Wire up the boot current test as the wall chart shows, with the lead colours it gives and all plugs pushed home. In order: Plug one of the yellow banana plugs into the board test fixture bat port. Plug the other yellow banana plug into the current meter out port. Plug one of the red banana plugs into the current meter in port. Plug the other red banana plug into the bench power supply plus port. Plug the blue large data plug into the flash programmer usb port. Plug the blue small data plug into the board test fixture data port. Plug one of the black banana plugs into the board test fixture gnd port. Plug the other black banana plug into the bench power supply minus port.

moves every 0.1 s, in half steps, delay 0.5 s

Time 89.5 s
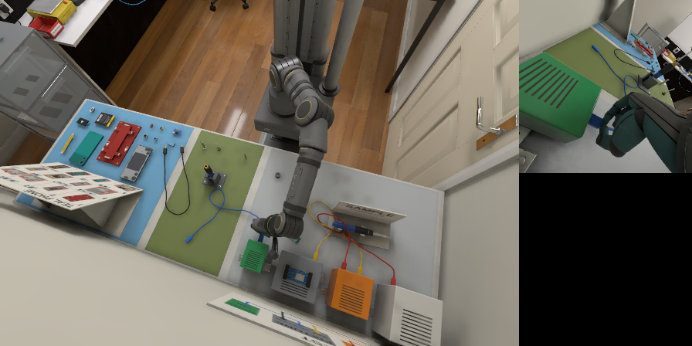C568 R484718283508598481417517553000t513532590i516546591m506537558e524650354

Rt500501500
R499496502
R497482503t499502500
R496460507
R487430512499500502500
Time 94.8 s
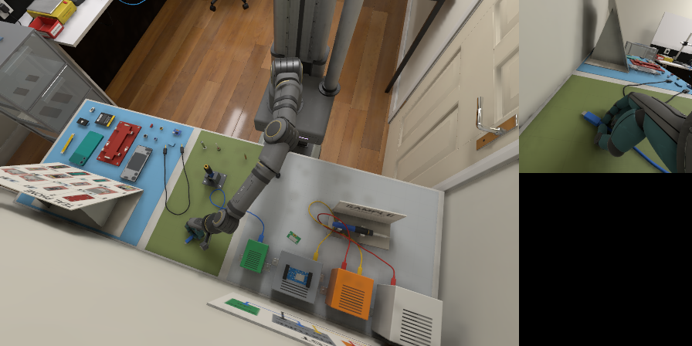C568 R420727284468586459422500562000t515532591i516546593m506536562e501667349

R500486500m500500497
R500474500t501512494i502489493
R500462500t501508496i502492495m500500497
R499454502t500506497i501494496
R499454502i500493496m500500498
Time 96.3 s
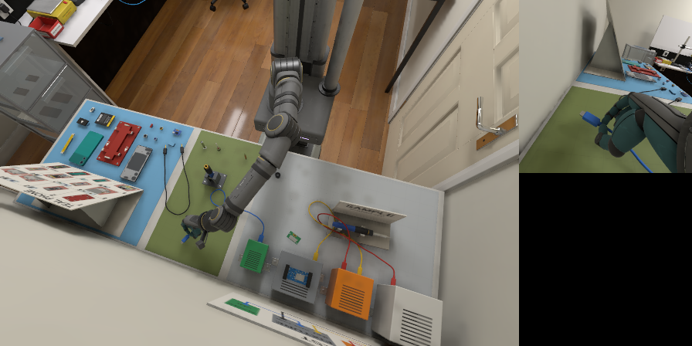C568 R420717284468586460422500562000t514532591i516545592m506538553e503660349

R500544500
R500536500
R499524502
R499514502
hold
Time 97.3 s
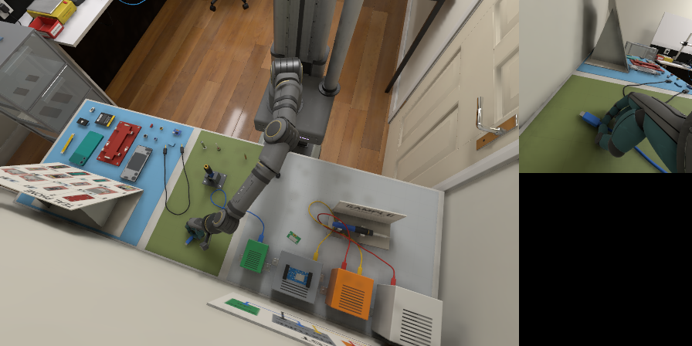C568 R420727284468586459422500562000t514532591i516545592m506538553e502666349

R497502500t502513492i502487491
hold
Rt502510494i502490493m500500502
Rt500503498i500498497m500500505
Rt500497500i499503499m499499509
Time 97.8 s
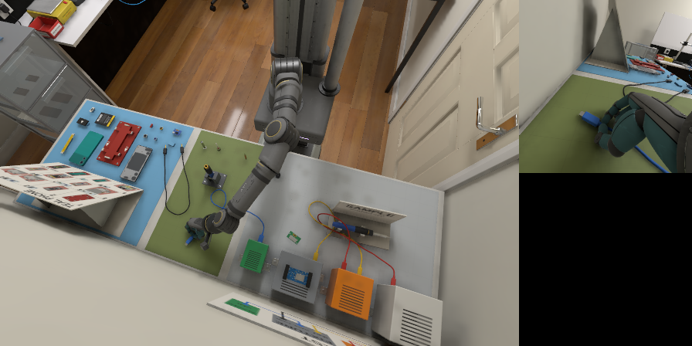C568 R420727284468586459422500562000t514533590i516545592m506538553e502667349

Rt500496500i499505500
hold
R500502500t500496501m500500502
hold
Ri500502501
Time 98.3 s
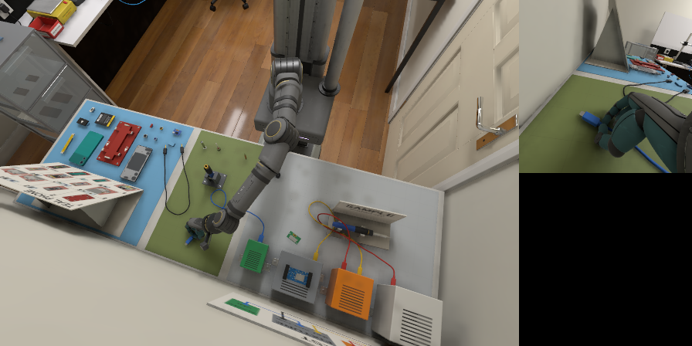C568 R420727284468586459422500562000t515532590i516546591m506537557e501667349

hold
hold
R498500499t499498501i499502501
R498496499
R497498497i499502501
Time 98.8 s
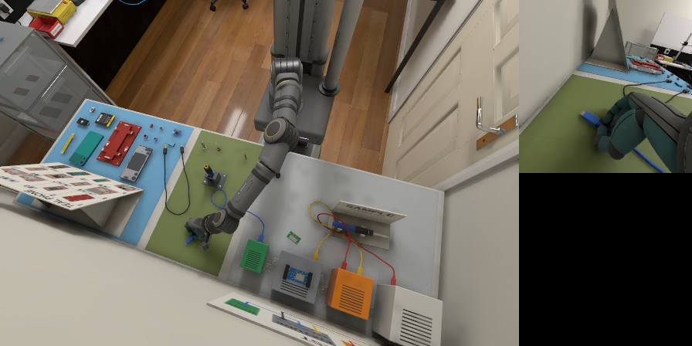C568 R420727284468586459422500562002t515529590i515549591m505536562e501667349

Rt499499501
R496502499t500501500i500500499
R497504500
Rt500502500i500499500
Ri500499500
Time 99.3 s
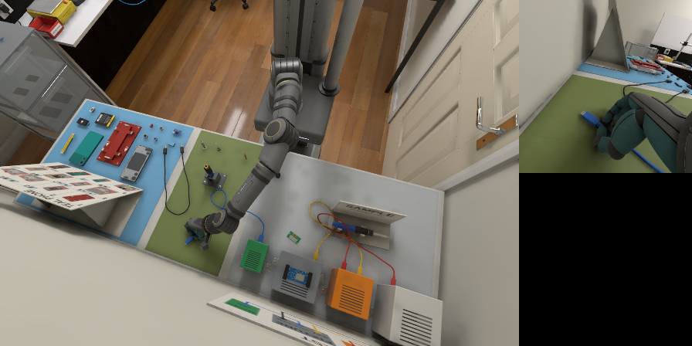C568 R419727284468586460422500562004t515527591i515551592m505536562e501667349

hold
Rt500503499i500497499
Rt500506497i501494497m500500498
Rt501508496i502492496m500500497
Rt500506497i501495497
Rt499497502i499504502m500500502
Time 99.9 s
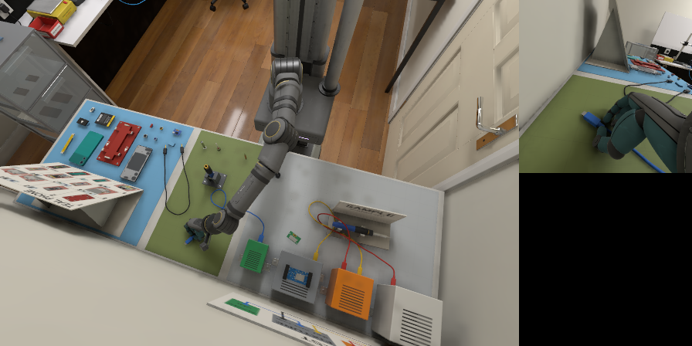C568 R419727283468586459422500562003t515528590i515550592m505536562e501667349

Rt499496502i499503502
Rt500501500i500498500m500500502
Rm500500498
R498498499t501503499i501496499
R498494499t501504499i501496499m500500497
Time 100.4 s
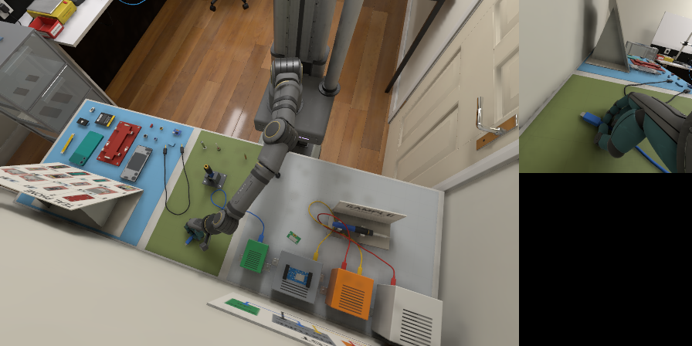C568 R419728283468586460422500562000t515532589i516547590m505536560e501667349

R498484499t500505498i501495498m500500498
R500472500m500500498
R500462500m500500497
R499454502
R499454502m500500497
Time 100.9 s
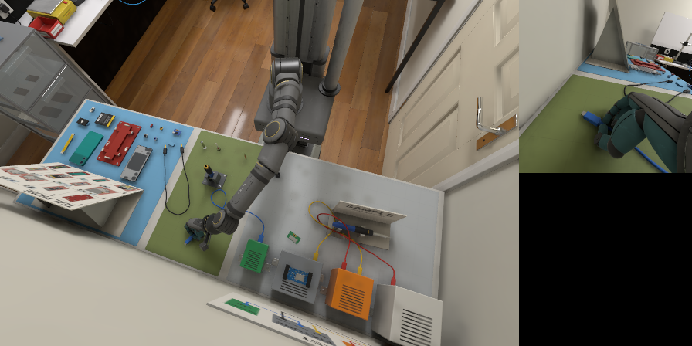C568 R419728283468586460422500562000t515532589i516546591m505536560e500667349

R499460502
R500470500
Rm500501498
hold
hold
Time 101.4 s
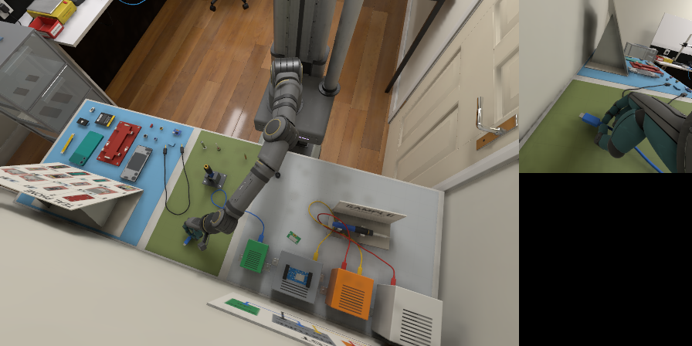C568 R419721283468586459422500562000t515532590i516546591m505536556e501663349

hold
R514484512
R530468523500498500500
R558456543498496499500
R578456557500494497500t501506497i501494497
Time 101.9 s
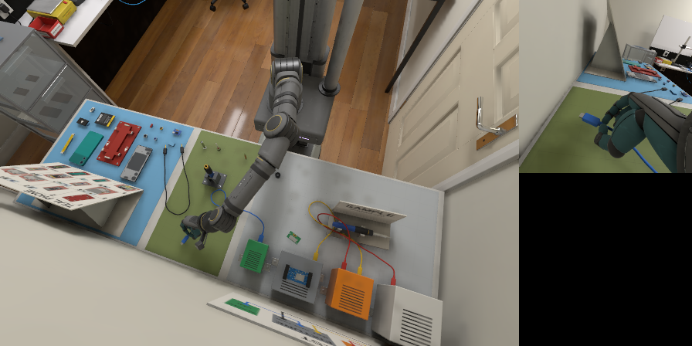C568 R419717283468586460422500562000t515532590i516546591m505537553e502661349

R598466564500492497500t501507497e615420539
R609474560500492497500t501508496i501492496e612432547
R620480548500490497500t501510495i501491494e606446552
R624482534501490496500t501511494i502489493
R628486521501490496500t502513493i502488492
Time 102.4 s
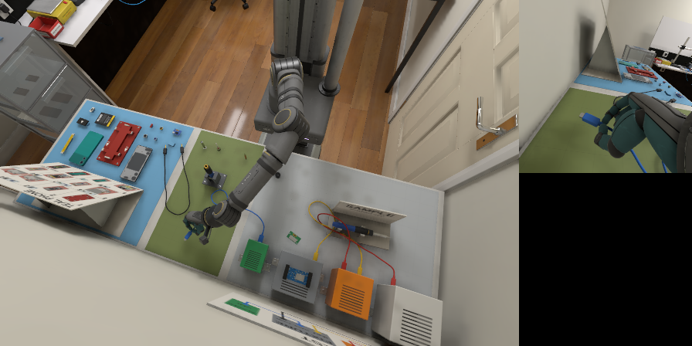C568 R426711288469585458420501561000t515532590i516546591m505537553e513651351

R630488509501490496500
R630492499500490497500
R628492492498488496500
R628496484498488496500
R628498478500488494500
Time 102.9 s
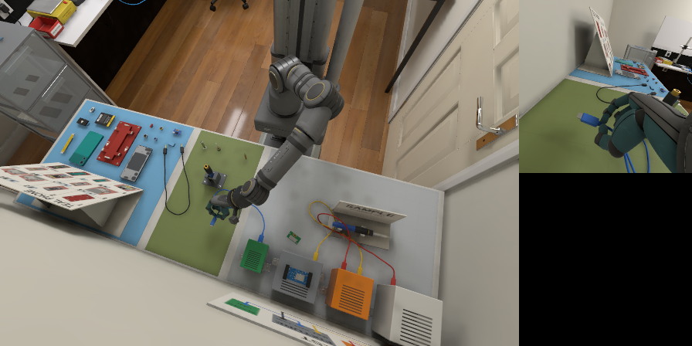C568 R450707298474586456416503555000t514532590i517546592m505537553e533640362

R627502470501488496500t503511494i502489493m500501499
R624504464501488496500t502507496i501493496
R622508458500488497500t502506497i501494497
R619512452498490496500
R617518448498490496500
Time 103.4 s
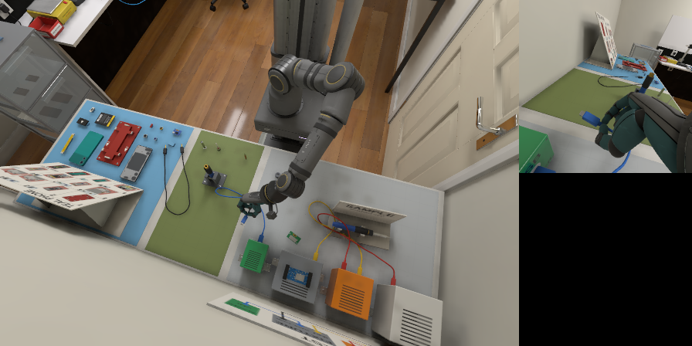C568 R477705296479586453412505548000t514533590i516546592m505537553e546637372

R614524445500492494500
R605538446500492497500
R591548447500492497500
R562552450
R531544455i501493496
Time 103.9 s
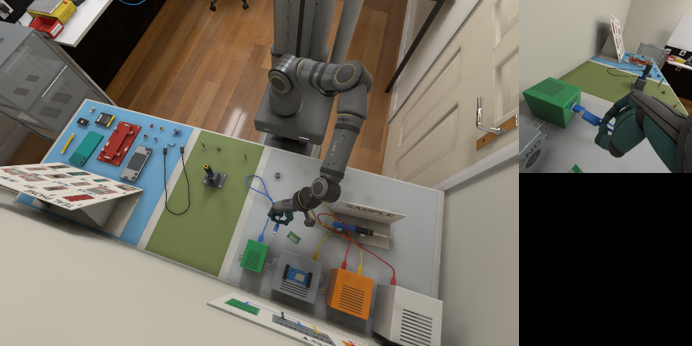C568 R502707288485586452409507541000t514533590i516546592m505538552e552642374

R509530468t501508496i501492495
Rt502509495i502491494
Rt501506497i501494497
hold
hold
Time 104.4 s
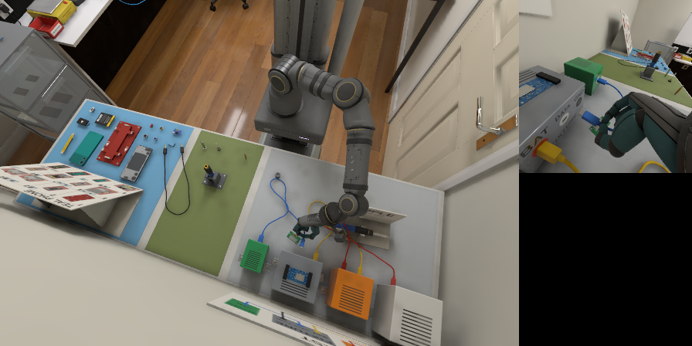C568 R519716277488586451408508537000t514533590i516546592m505538552e552653368

R496498499503500497500
R495496496504498495500
R494496495505498494500
R492496493505498494500
R494496492
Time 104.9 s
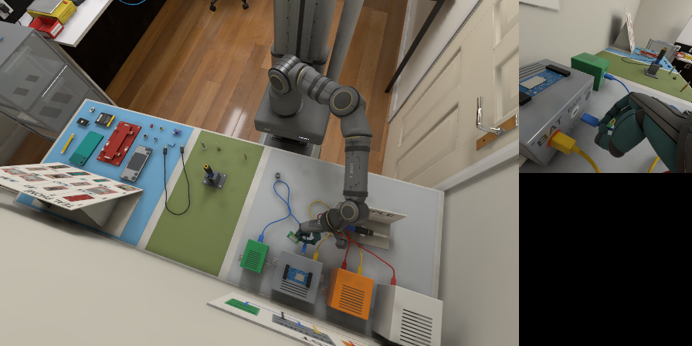C568 R519718275489586451407509537000t514532590i516545592m505538552e551655366

R492498491
R494498489
R495500490
R495498490t501507497i501493496
R495500493t502508496i502492495
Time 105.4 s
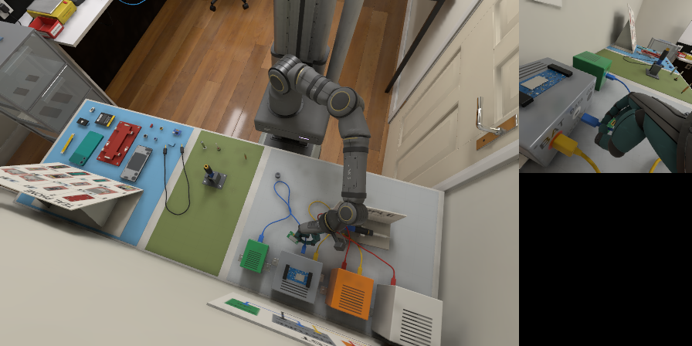C568 R519717274492588453407511536000t514532590i516545592m505538552e548654364

Rt502510495i502491494
R497500497t503511494i502489493
Rt503512493i501488492
Rt504513492i502487491
R497500497498500496500t505517489i503484488
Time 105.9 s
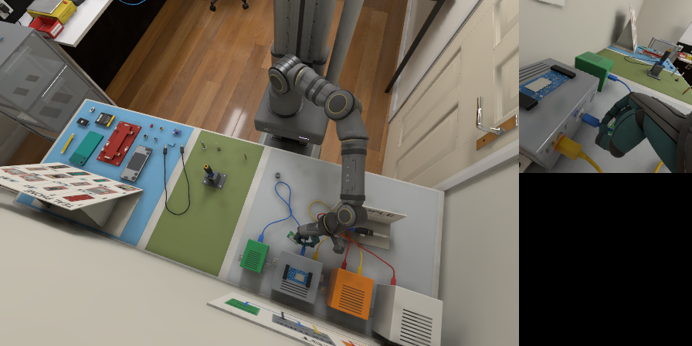C568 R518717273492588454407511536000t513532590i516546592m505538552e547655363

R495498496496500486500t505518488i504483487
R495498493494500482500
R495498490
R495498488
R495498485
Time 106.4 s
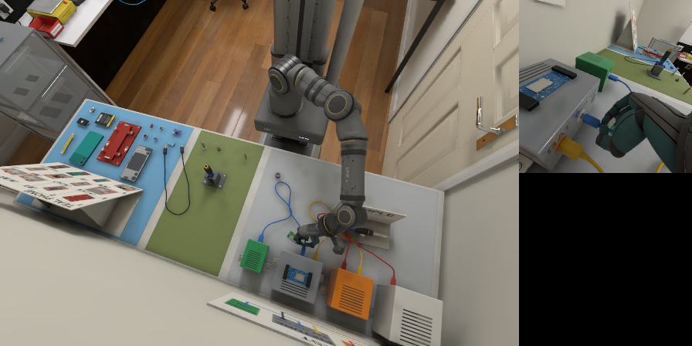C568 R518717272492588454407511536000t513533591i515546592m505538552e547655363

R493498483
R492500482
hold
R493500486
hold
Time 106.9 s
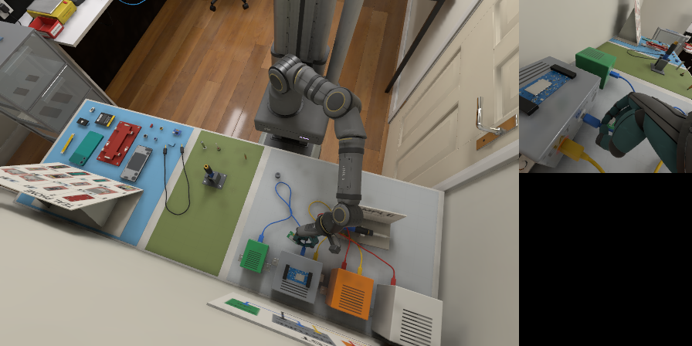C568 R518717272499588452409519536000t513533591i515546592m505538552e545653363

hold
R496500489
hold
hold
R498500496
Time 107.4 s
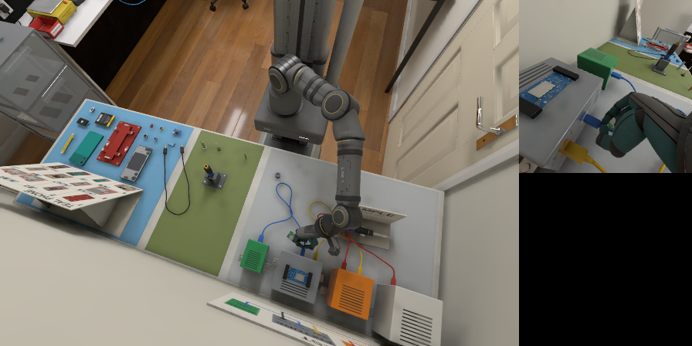C568 R518717271499588452409519536000t513533591i515546593m505538552e544653362

R500500500
R502500504
R503500505
hold
R502498504
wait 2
Rt502510495i502490494
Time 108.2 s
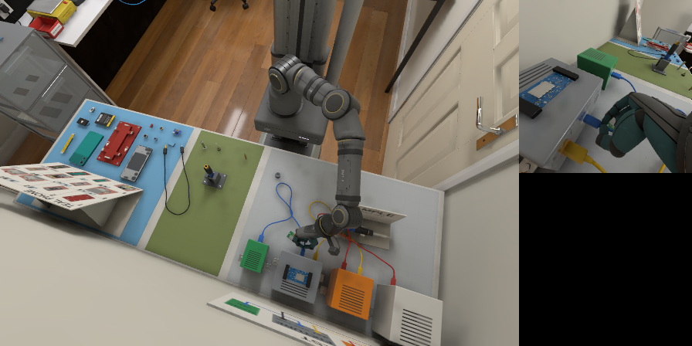C568 R518717271499587451409519536000t513533591i516546593m505538552e545653362

R499500502t499500500i500499500
Rt500499500i500501500
Rt500498500i500502500
Rt500497500i500503500
Rt500496500i500504500
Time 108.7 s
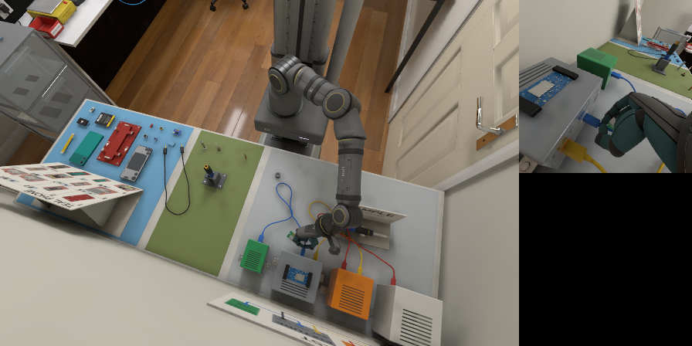C568 R518717271499587452409519536000t514533591i516546593m505538552e545652363

Rt500494500i499506500m500499504
Ri499505499m500499505
hold
Ri500501499m500500505
Rt501500500m500500505
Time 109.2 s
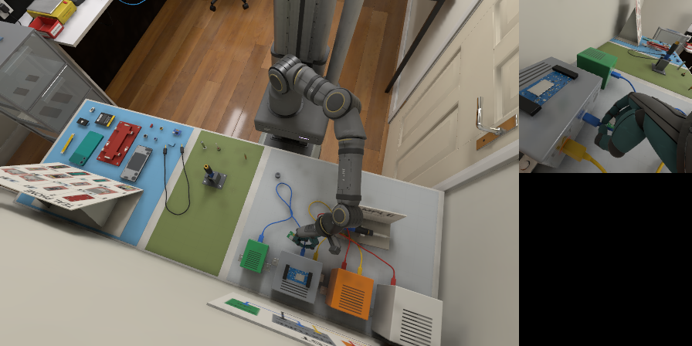C568 R518717271499587452409519536000t514531591i515548593m505538552e545652363

R499496502
R499486507m500500503
R500468516
R499440523
R499412528
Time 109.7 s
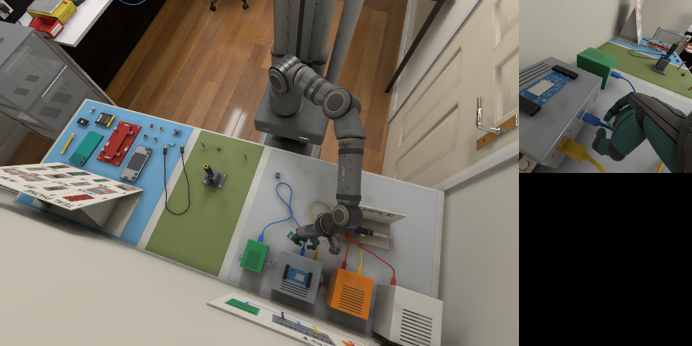C568 R518717271499587452409519536007t514525591i515554592m505537559e545652363

R499398526
R500402518
R499426510
R497456503
hold
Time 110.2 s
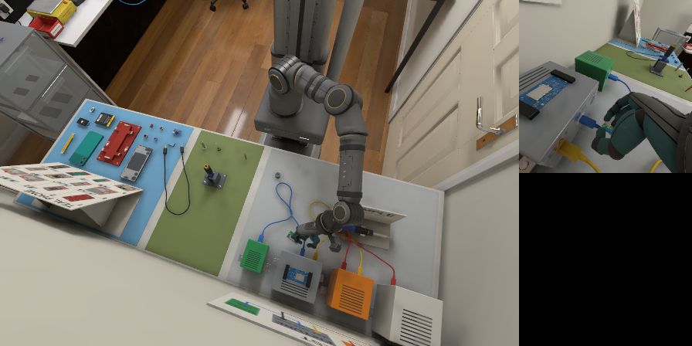C568 R518711274499587451409519536007t515526591i515554592m505537562e547647366

hold
hold
hold
hold
hold
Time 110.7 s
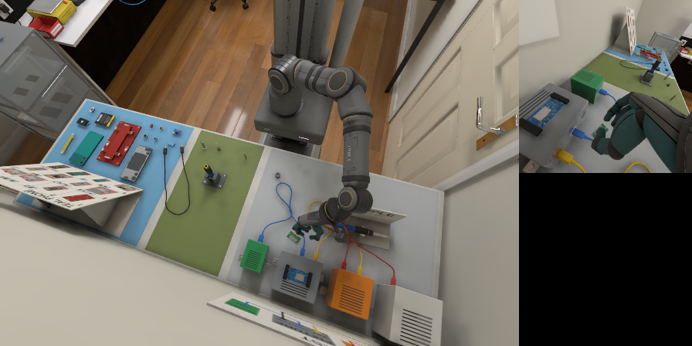C568 R518696277499587451409519536007t515526591i515554592m505537562e546640370

B501496500
B503486500
B505472500
B507459500
B510448500
B511441500
B512439499
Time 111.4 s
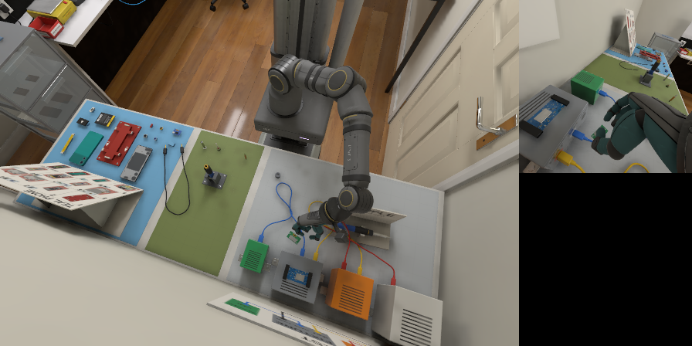C568 R517696277499588452409519536007t515526591i515554592m505537562e544640370

B511441499
B510448500
B508458500
B505472500
B502487500
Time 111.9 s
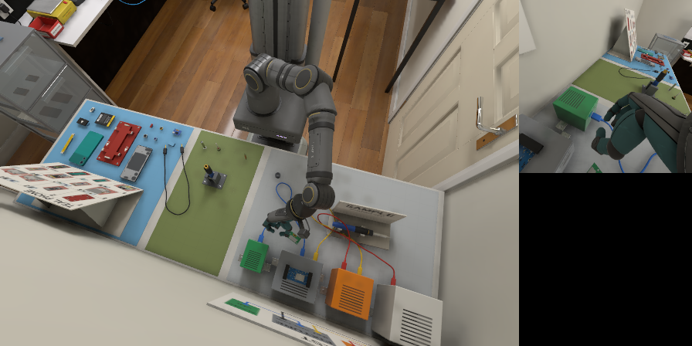C568 R489695280499587452409519536007t515526591i515554592m505537562e517640374

hold
hold
hold
hold
hold
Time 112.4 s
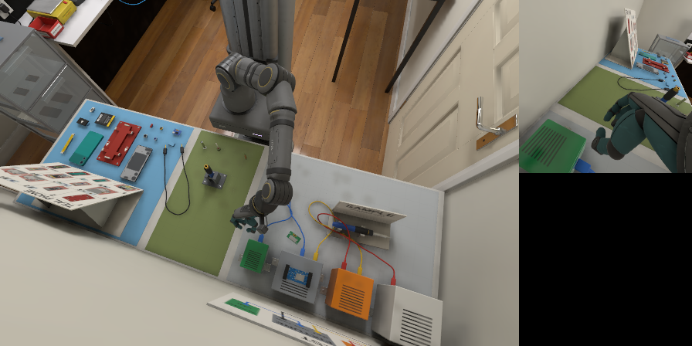C568 R470695283500587452409519536007t515526591i515554592m505537562e498640376

hold
R480498514500490500500
R461498530500478500500
R438498550500460500500
R424498563499446502500
R418500569500434503500
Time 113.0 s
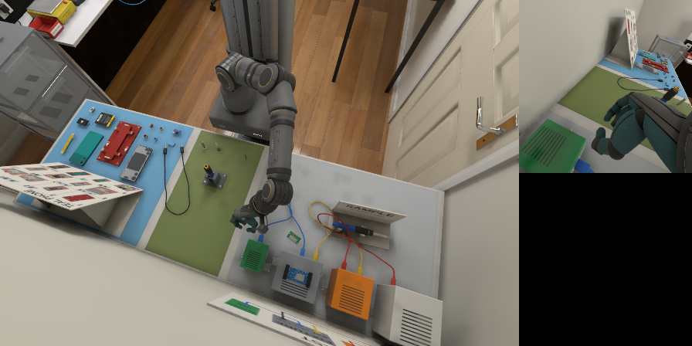C568 R471696283499587452409519536007t515526591i515554592m505537562e498640376

R417502571500428503500
R421504569502426501500
R425504565500424500500
R429504560500424500500
R433502556499424502500
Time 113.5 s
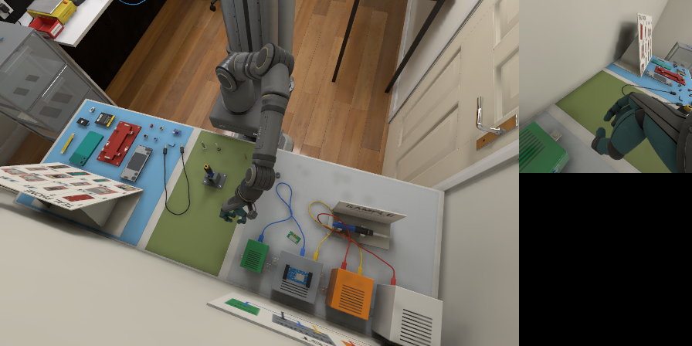C568 R460695292512587452402519510007t515526591i515554592m505537562e495626387

R441498549499430502500
R446492543497436503500
R449492540497440503500
R446494541497436500500
R445496542497430500500
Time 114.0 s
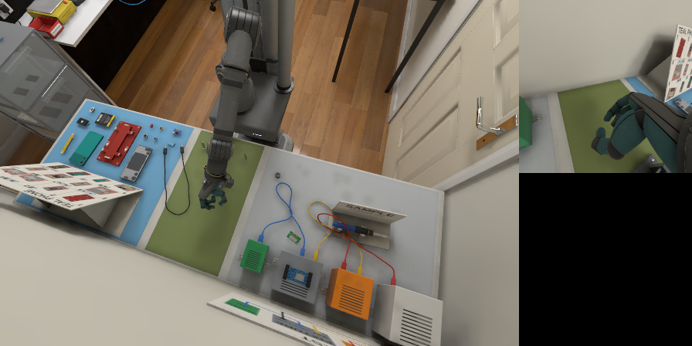C568 R446697305534587465411519459007t515526591i515554592m505537562e472610398

R442496542496424499500
R441496544494422500500
R439496545496420499500
R438498547496420499500
R438500547498420499500
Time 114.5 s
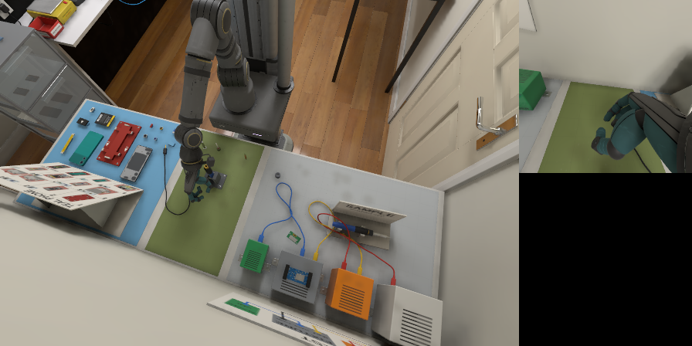C568 R436696315545588483437517425007t515526591i515554592m505537562e456608403

R440500548498420499500
R442500548498422499500
R442500548498422499500
R441500549498422499500
R441502549498422499500
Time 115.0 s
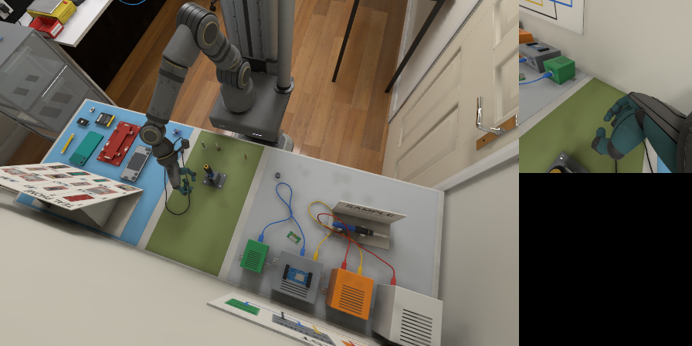C568 R424695324548587506486515402007t515526591i515554592m505537562e447611397

R440502551500422497500e448554460
R440504551500422497500
R438508552500422497500
R438512552501422498500
R437520554501422498500
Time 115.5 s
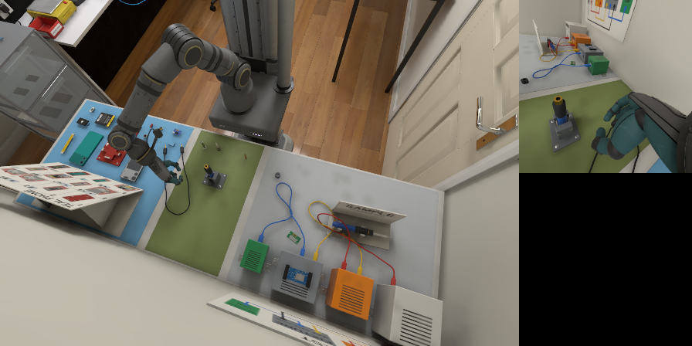C568 R412695335538588529539513409007t515526591i515554592m505537562e435620389

R436528555501422498500
R437542554501424498500
R440556554501426498500
R447570549501430498500
R452578546501436498500
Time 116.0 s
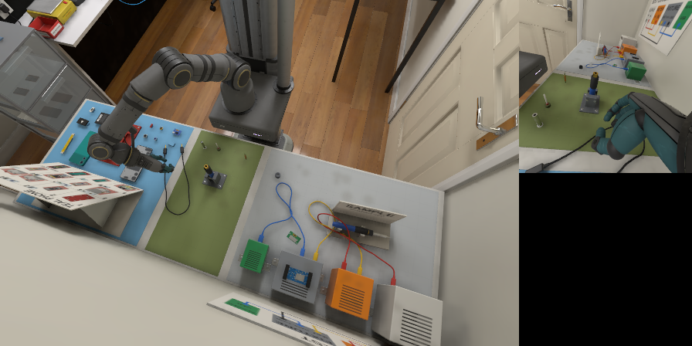C568 R399697346518587545581512443007t515526591i515554592m505537562e426631383

R463578539501450498500
R471568533500466500500
R483546522500482500500
hold
hold
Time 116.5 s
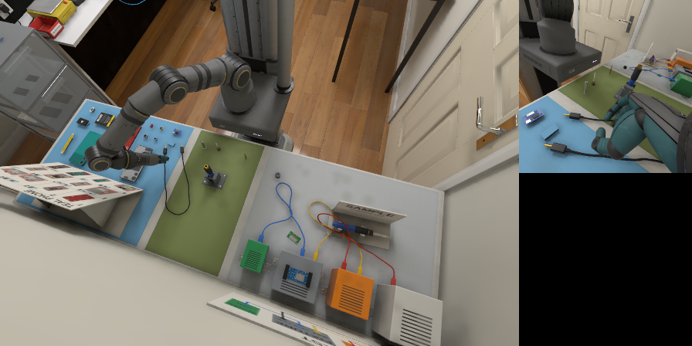C568 R386709356496587549599511490007t515526591i515554592m505537562e420642379

hold
R500500500
hold
R500508506t500501500i500498500
R498520514t500503498i500496498m500500499
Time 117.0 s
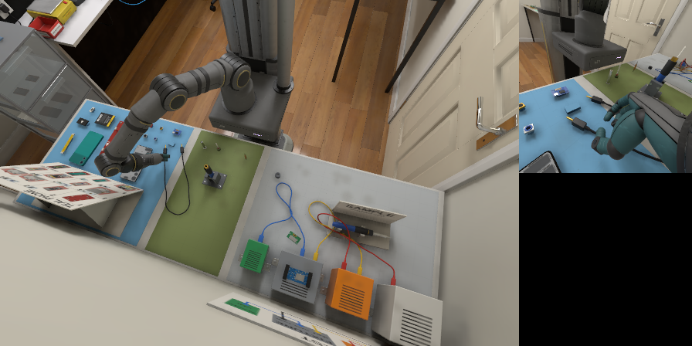C568 R382718361489587548599510505007t515526591i515554592m505537562e418646378

R497532521t500501499i500498500m500499500
R497540524t500501499i500498499
R497538521t500506497i501494497m500500498
R500532516t500500501i500500501m500501500
R499522510t501504499i501496499m500500499
R499512507t500499502i500502502m500500502
R499506507t500502499i500497499m500500501
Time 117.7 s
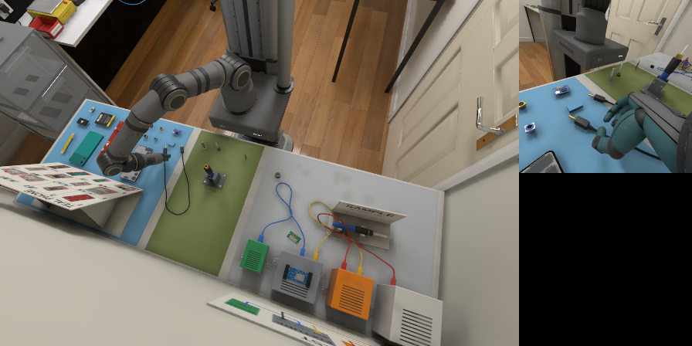C568 R382721363489587548599510505004t515528590i515551591m505536562e417646379

Rt499498501i499502501
hold
hold
R500500500
hold
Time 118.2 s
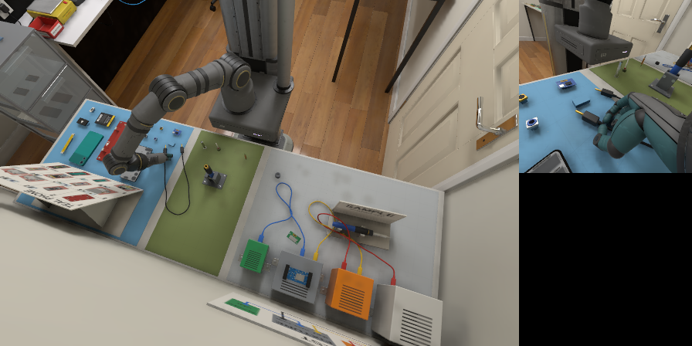C568 R381727366489587548599510505000t515530590i516548591m505536562e417647379

hold
Rt500505500i500496500
hold
Rt500505500i500496500
Rt500499500i500499500
Rt501505497i501494497m500500499
Rt502511493i502489493m500500497
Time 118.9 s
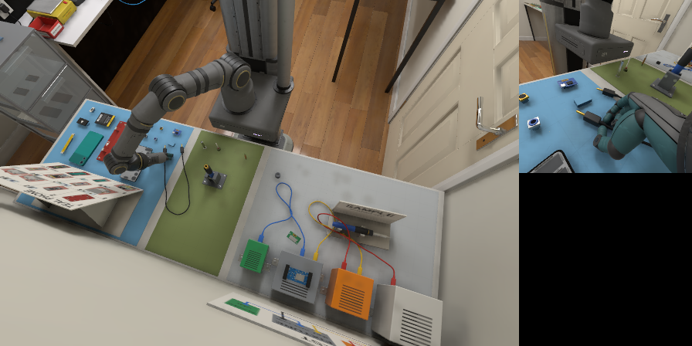C568 R381727367489587548599510505001t514529590i515549591m505537562e417647379

Rt502515491i503486491
Rm500500497
R500496500m500500497
R500492497t502510494i502490494
R501484496t501508496i501493496m500500497
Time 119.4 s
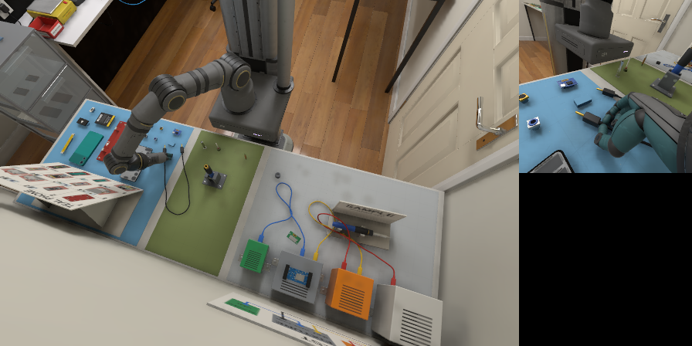C568 R381727367489587548599510505000t515532590i516546591m506537561e417647379

R501474496
R500464497m500500497
R500456500i502492495
R500454500t502509495i502491495m500500498
R500460500m500501498
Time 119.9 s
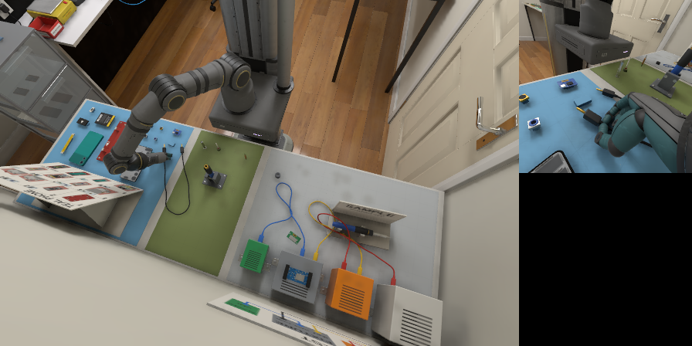C568 R381726366489587548599510505000t515533590i516546591m506537557e417647379

R500470500e510488498
Rt501510495
hold
Rt501510494i501490494
Rt502511494
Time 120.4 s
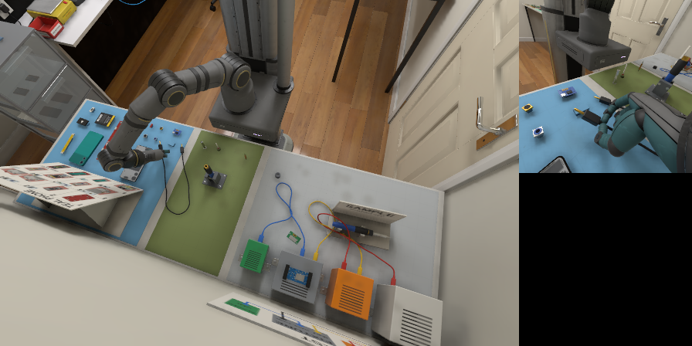C568 R381718366488587548599510505000t515533590i517546591m506537553e418642380

hold
Ri501489493
hold
R504490495499504502500
R512474484500510503500t502511493
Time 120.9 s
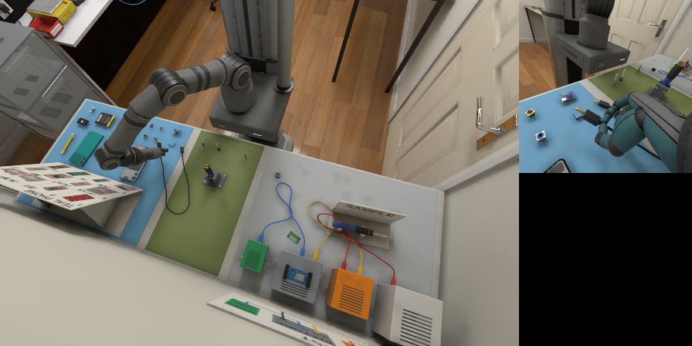C568 R381716366489587548599510505000t515533590i517546592m506538553e419642380

R523458467499520504500t502512493
R537446448498530506500
R548442433496540507500
R556444424496548510500i502488492
R557450420498554511500t503513492i503487492
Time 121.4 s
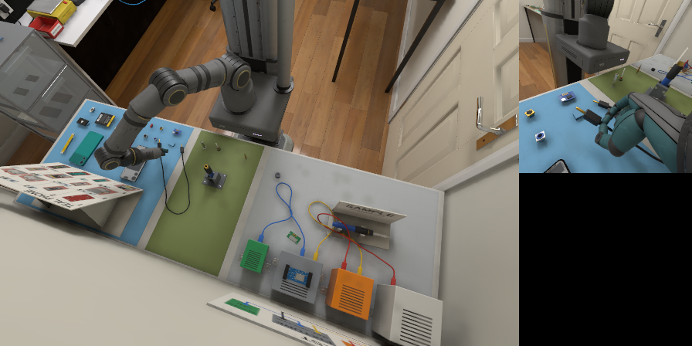C568 R382715365489587548599511503000t514533590i516546592m506538553e420641380

R560456419498556511500t503515491i503486491
R558460421499558513500
R560462425501560511500
R559466429501560511500
R559468432501560511500
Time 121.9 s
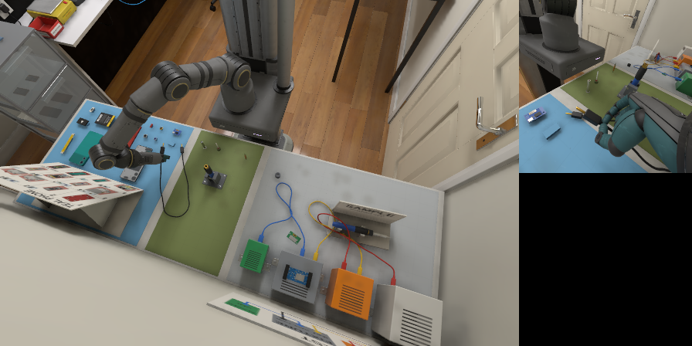C568 R392704352497587548596517476000t515533590i516545592m506538553e424635380

R562472435502562513500
R562474438505562512500
R564476442505562512500
R564478445506562511500
R567480447506562511500
